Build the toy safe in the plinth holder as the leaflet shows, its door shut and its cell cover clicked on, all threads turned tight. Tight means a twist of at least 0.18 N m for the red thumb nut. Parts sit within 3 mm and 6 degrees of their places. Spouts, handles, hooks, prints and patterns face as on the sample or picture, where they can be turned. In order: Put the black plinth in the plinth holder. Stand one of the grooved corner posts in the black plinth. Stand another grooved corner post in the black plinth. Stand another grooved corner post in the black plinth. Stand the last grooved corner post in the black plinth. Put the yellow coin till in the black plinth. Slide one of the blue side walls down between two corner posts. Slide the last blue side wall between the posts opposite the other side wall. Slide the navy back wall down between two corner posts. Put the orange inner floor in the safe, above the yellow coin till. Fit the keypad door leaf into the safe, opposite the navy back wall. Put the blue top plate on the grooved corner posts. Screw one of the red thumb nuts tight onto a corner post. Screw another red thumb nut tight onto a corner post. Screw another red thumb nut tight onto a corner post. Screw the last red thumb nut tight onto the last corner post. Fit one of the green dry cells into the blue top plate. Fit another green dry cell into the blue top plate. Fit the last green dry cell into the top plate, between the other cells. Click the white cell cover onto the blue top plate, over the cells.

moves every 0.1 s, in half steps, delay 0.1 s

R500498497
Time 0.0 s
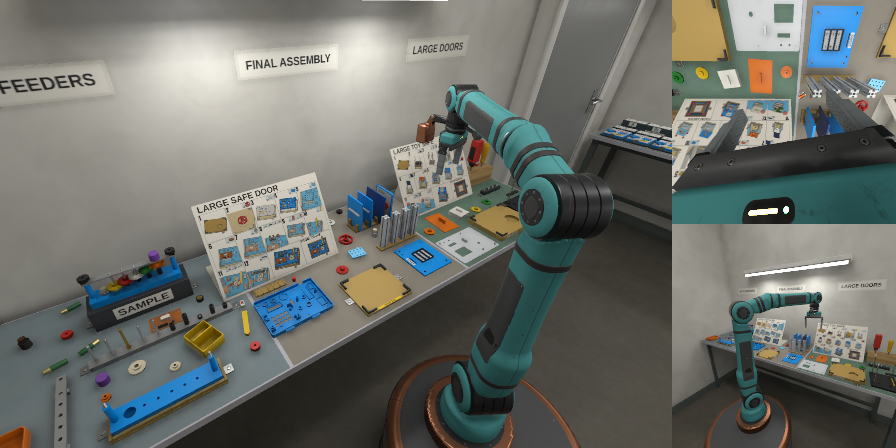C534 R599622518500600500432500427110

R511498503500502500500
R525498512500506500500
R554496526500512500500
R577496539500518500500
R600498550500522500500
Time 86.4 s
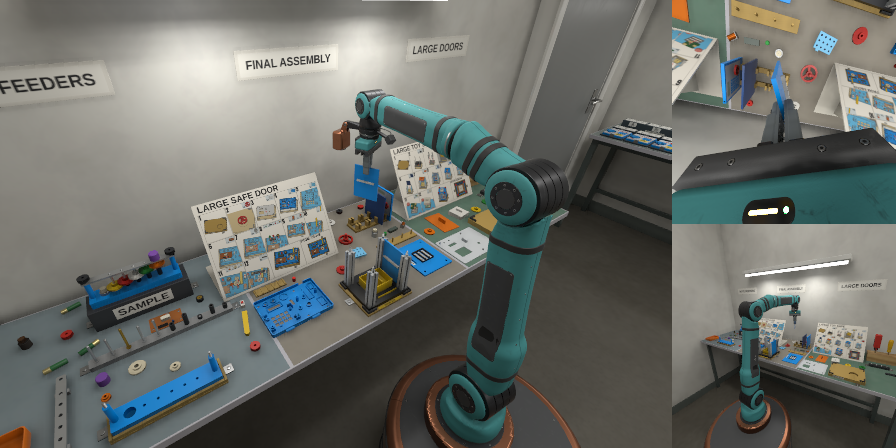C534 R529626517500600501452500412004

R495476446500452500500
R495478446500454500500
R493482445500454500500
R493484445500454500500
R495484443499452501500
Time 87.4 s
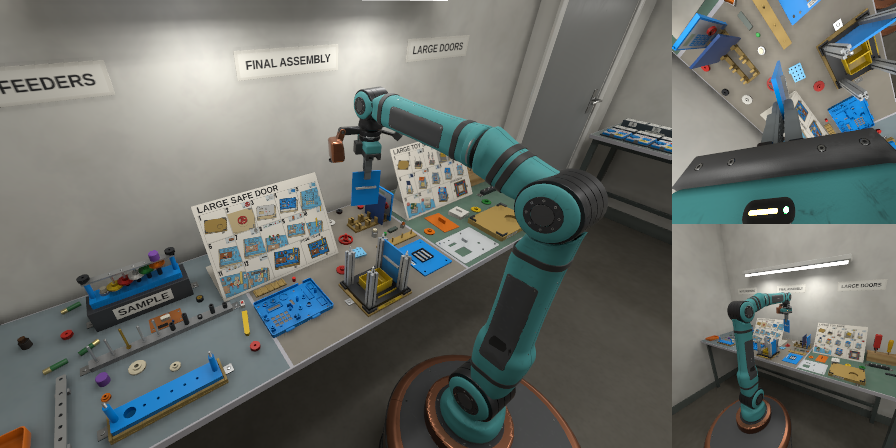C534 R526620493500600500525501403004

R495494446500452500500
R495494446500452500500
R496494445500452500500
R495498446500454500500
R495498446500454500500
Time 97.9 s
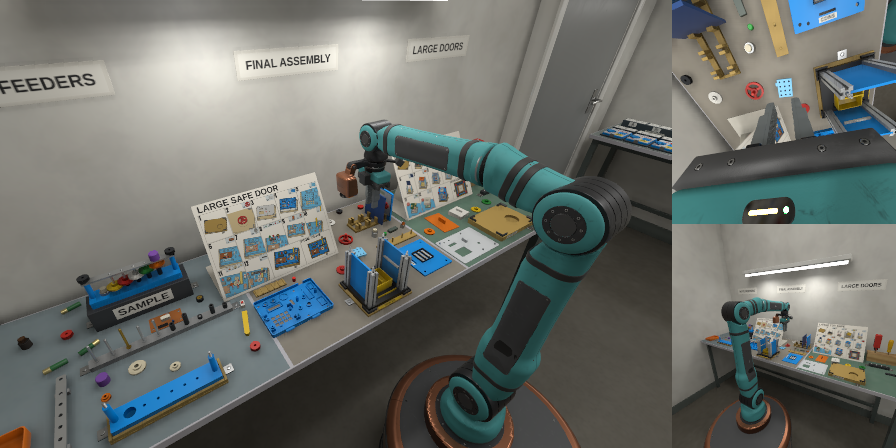C534 R532642489500600500547500412022

R515498555500548500500
R515500555500548500500
R514498554503548500500
R514500554501548499500
R512502555500548500500
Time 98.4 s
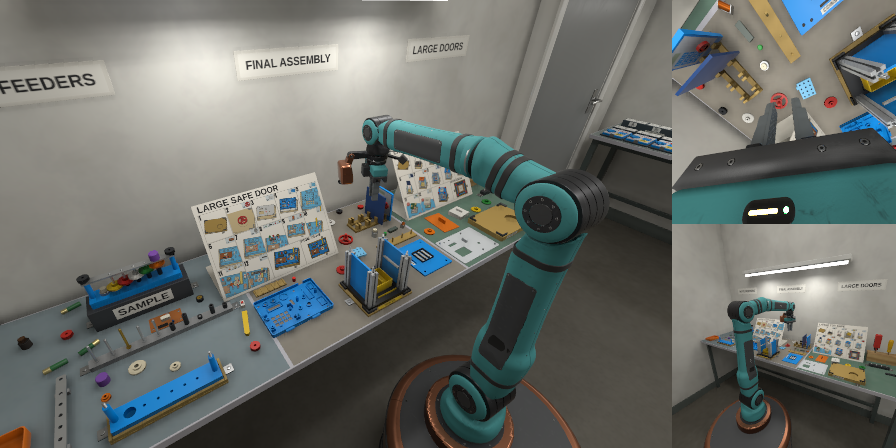C534 R535642503500600500509500400022

R512500555500546500500
R515502555500546500500
R514500554501548499500
R514502554501548499500
R512504555503548500500
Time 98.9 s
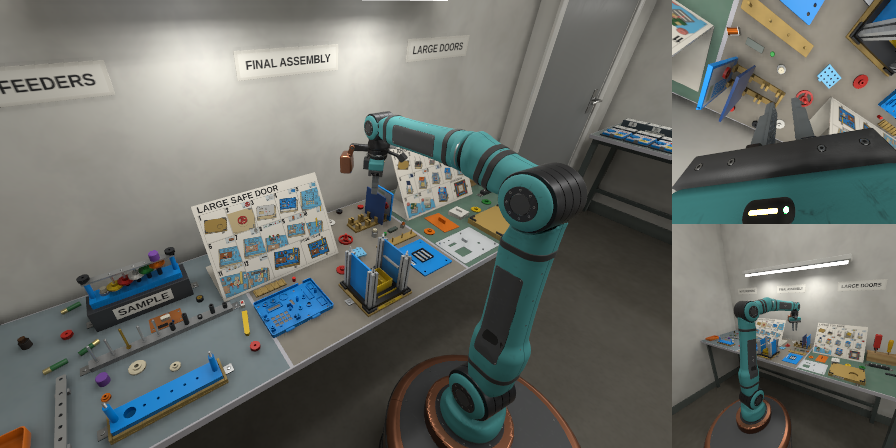C534 R537642514500600499477499403022

R512504555501548501500
R515506555500548500500
R515506555500548500500
R514508554500546500500
R514510554501546499500
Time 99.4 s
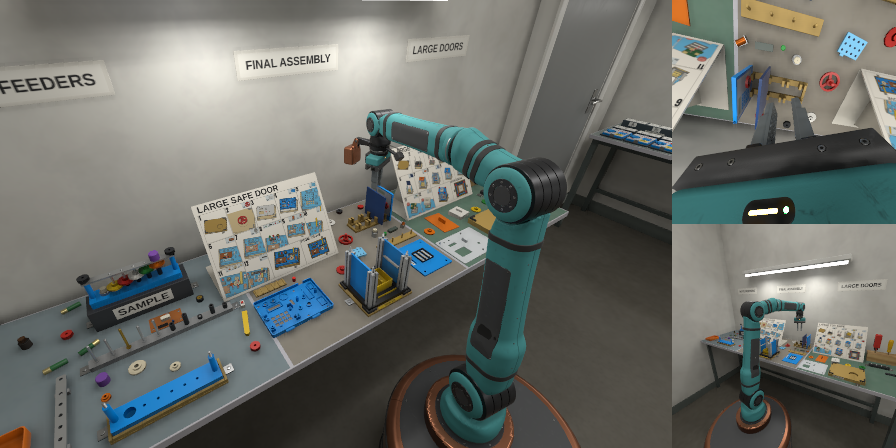C534 R540644526500600499445499417022

R514514554501548499500
R512522552501546499500
R511528548501544501500
R510536535501532501500
R507540521500520500500
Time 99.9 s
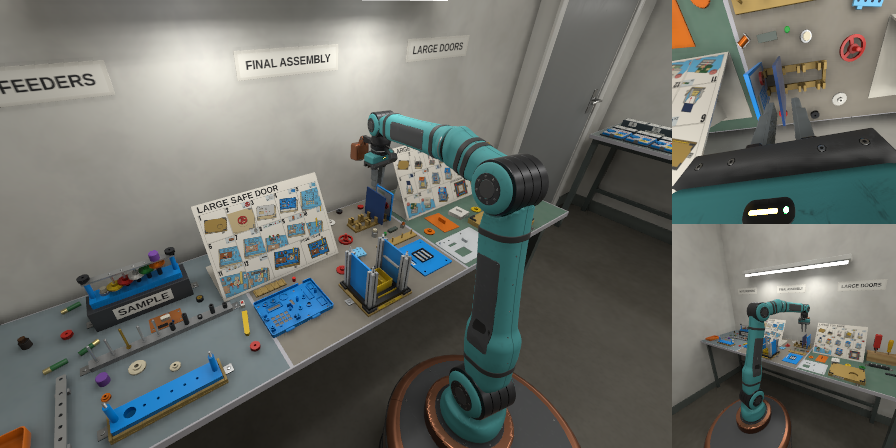C534 R542649538500600500420500440022

R501532507
hold
hold
hold
hold
hold
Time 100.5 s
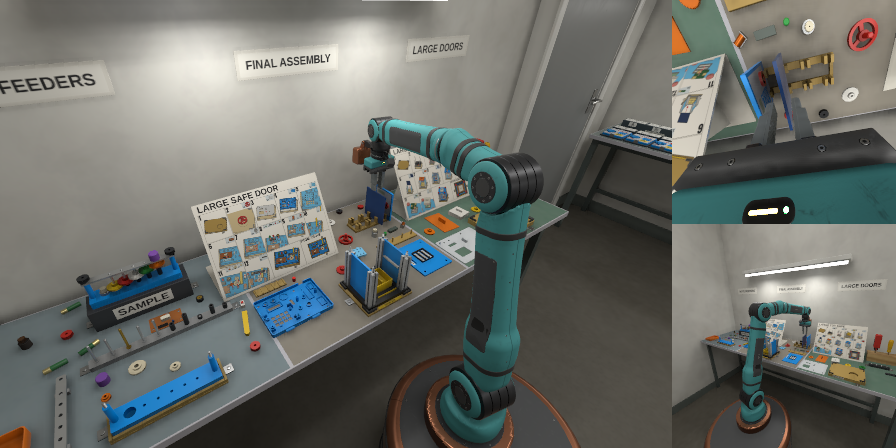C534 R542654540500600500417500445022

hold
R499496496
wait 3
R500510497
R499524499
R500538500
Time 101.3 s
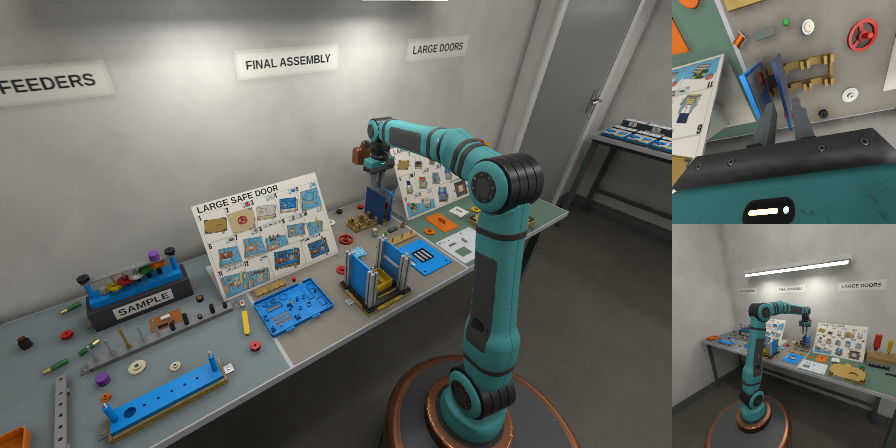C534 R542655540500600500417500445022

R500544497
R500538497
R500528497
R500516497
hold
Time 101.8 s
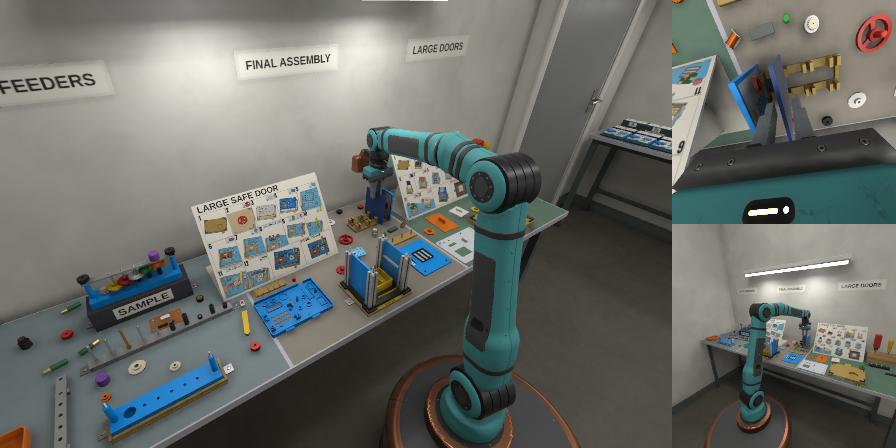C534 R542663540500600499417500445022

hold
hold
R500498497501500501478
hold
hold
hold
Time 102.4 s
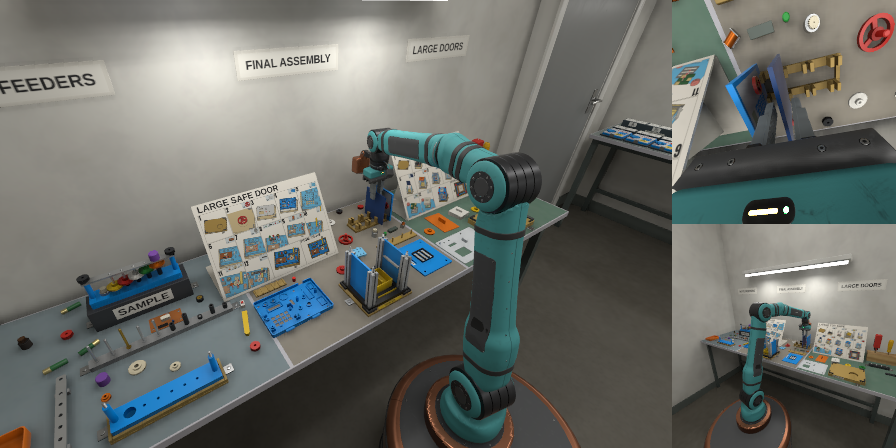C534 R542664540499600500417499445022

hold
hold
hold
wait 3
R501478499
R501460499
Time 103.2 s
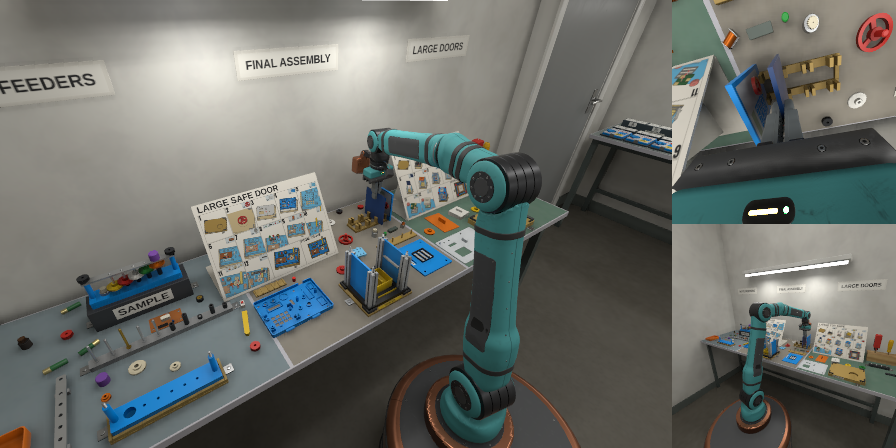C534 R542664540499600500417499445004

R501440499
R501428496
R500412492500498497500
R497396486501494499500
R493382470500486500500
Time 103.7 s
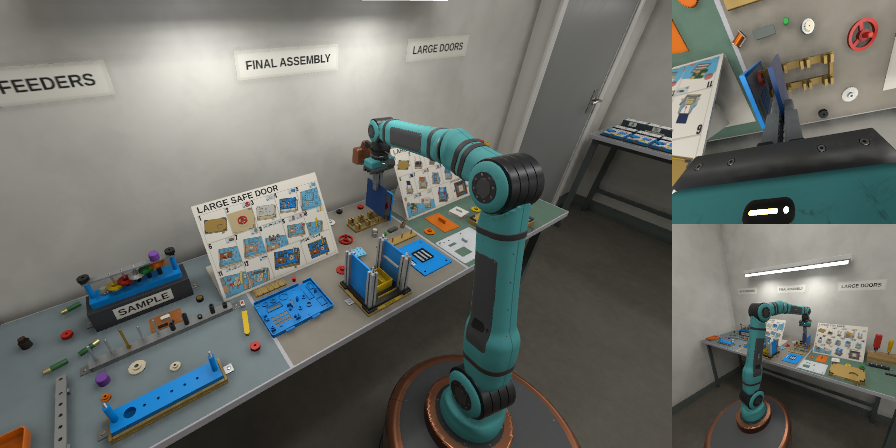C534 R542650539500600500417500444004

R491378450500476500500
R486386429500466500500
R484402415500458500500
R482426408500454500500
R481444404500452500500
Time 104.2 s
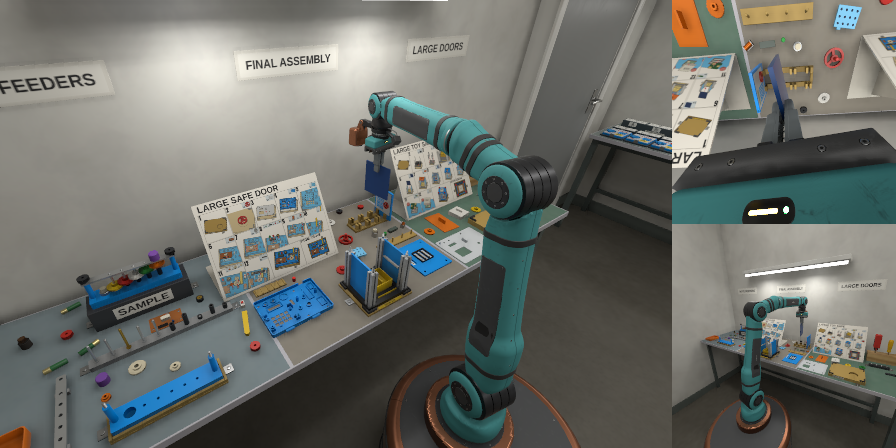C534 R540629529500600500429500430004

R482460402500452500500
R480470402500450500500
R482478402500450500500
R480484402499452501500
R482490402499452501500
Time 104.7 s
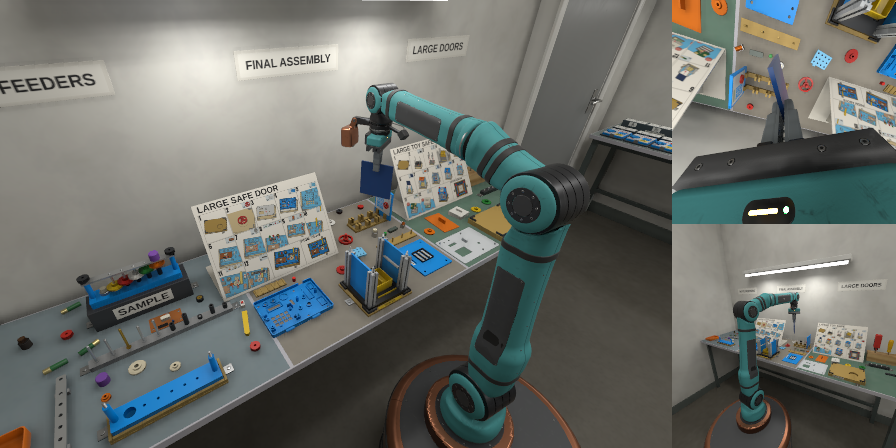C534 R536620509500600501459501409004

R481492404500452500500
R481496404500452500500
R481498404499452499500
R482498402497452500500
R481498404499452501500
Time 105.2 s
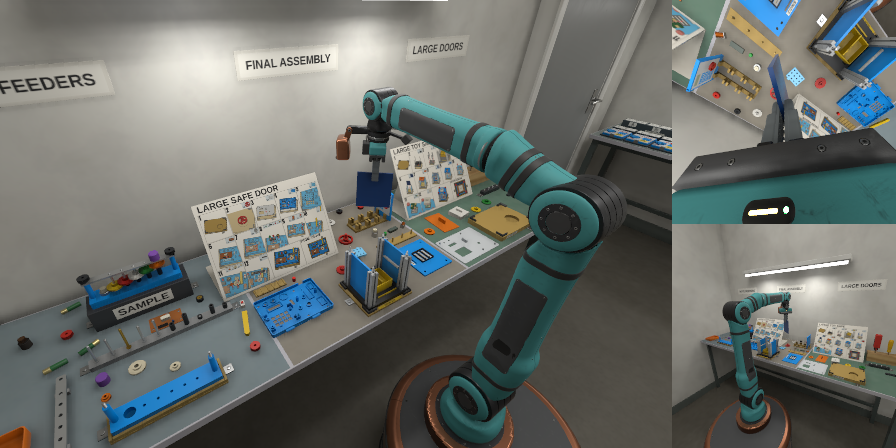C534 R532619489500600501493501400004

R481500404499452501500
R481500404500452500500
R481504404500452500500
R484504404500452500500
R484510407499452501500
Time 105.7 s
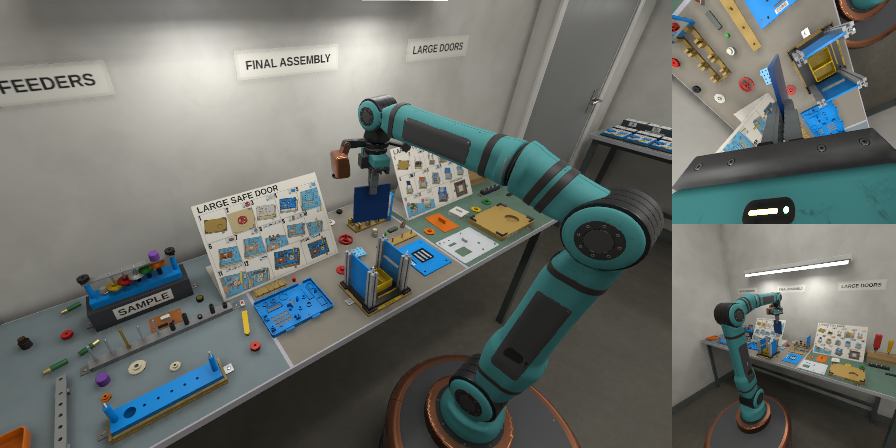C534 R528620466500600501533501405004

R485516414499456501500
R489530438499468501500
R495540466
R499534487
hold
